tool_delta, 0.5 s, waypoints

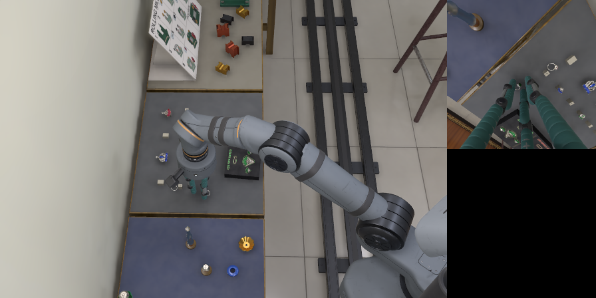R -103 1322 719, 0 100 0, -100 0 2, 25. Base. Camera 1345, -2 84 54, 100 3 0

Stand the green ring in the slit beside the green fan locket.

R500500512499499500483
